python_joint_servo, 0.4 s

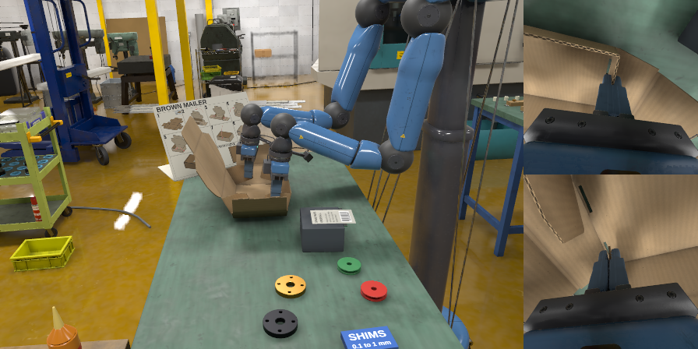R joints -17 14 90 -8 -101 25, 524 -117 54, 10 -12 -99, 18 98 -10, 6. L joints -16 1 110 -2 -103 17, 447 115 69, 14 -1 -99, -2 100 -1, 2. Torso joints 762. Base. Camera 521 1251 616, -3 -92 -38, -100 5 -4
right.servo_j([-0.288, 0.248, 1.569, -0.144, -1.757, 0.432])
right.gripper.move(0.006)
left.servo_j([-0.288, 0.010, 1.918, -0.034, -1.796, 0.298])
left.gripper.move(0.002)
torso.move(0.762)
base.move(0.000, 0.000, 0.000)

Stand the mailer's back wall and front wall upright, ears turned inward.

right.servo_j([-0.351, 0.102, 1.683, -0.235, -1.543, 0.568])
right.gripper.move(0.000)
left.servo_j([-0.259, 0.120, 1.758, 0.007, -1.893, 0.269])
left.gripper.move(0.000)
